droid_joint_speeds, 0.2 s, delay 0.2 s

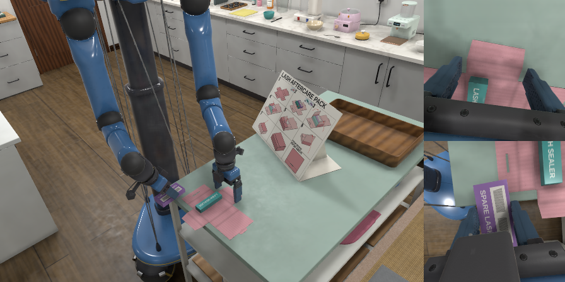R joints -2 6 93 29 -106 -101, 440 -102 60, -16 46 -88, 94 33 0, 51. L joints -16 15 79 0 -95 -59, 514 94 24, 0 0 -100, 96 27 0, 94. Torso joints 785. Base. Camera 1329 -287 897, -75 31 -58, 43 90 -8

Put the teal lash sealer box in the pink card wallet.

[0.00, 0.01, -0.02, 0.00, 0.00, -0.01, 0.50, 0.00, 0.02, -0.03, 0.00, 0.01, 0.00, 0.00, 0.000, 0.000, 0.000, 0.00]
